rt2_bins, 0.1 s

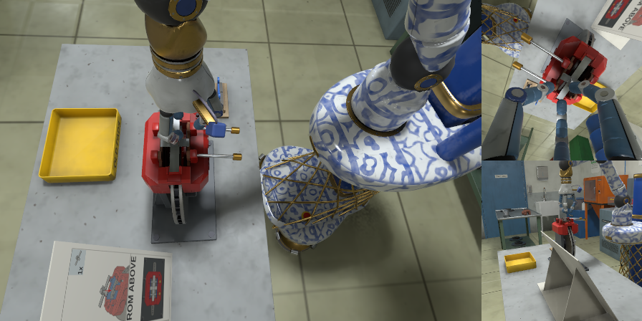R 545 28 325, 1 -1 -100, 98 -21 1, 28, tips 0 -22 147, 19 11 146, -19 11 146. Base. Camera 570 286 754, -21 -36 -91, -95 28 11

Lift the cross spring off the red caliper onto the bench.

0 132 130 123 128 129 128 205 128 128 128 128 128 128 128 128 128 128 128 128
